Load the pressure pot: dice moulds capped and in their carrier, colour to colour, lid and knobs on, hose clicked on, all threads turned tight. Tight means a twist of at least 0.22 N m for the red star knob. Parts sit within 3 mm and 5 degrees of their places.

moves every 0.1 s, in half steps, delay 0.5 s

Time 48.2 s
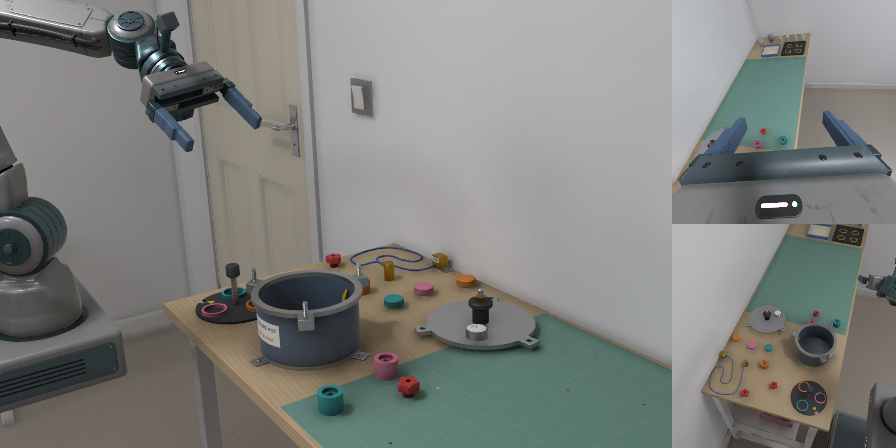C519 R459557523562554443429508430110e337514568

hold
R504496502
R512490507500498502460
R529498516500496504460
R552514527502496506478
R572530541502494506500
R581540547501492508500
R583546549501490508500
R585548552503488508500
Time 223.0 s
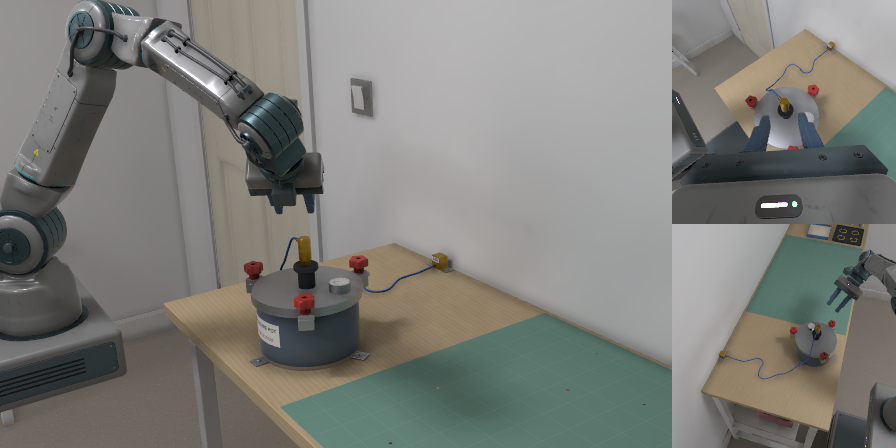C519 R479594551505572569600500492040e411524562

hold
hold
hold
hold
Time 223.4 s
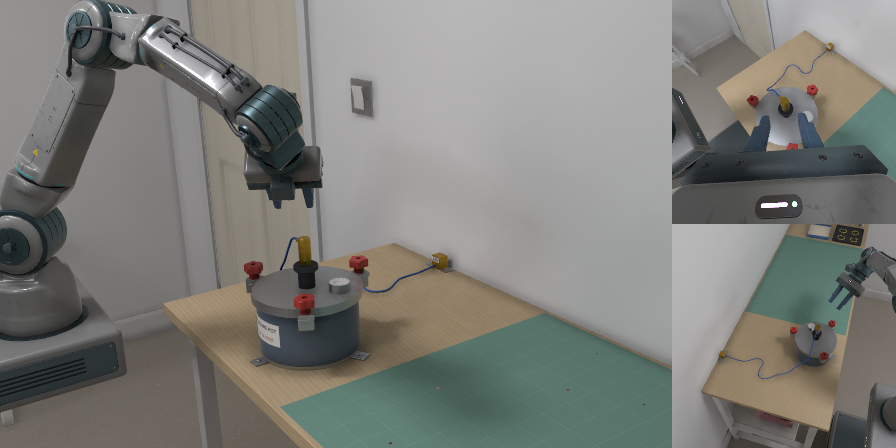C519 R479592550505572569600500492040e411524561

hold
hold
hold
hold
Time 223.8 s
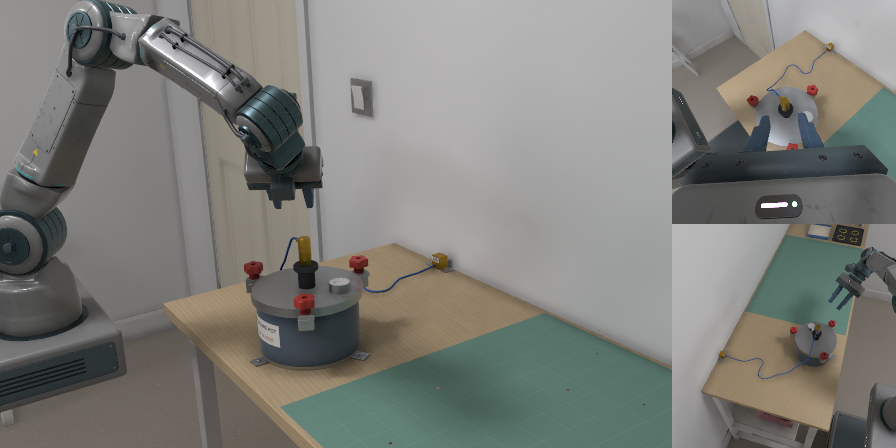C519 R479592550505572569600500492040e411524561

hold
hold
hold
hold
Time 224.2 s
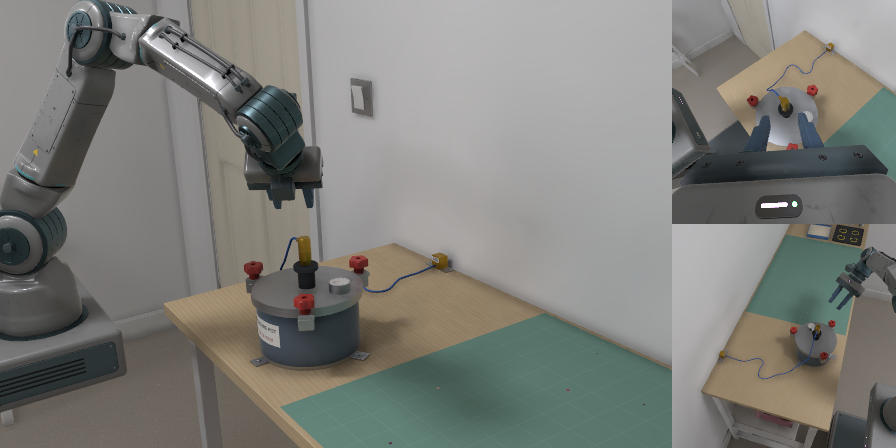C519 R479592550505572569600500492040e411524561

done
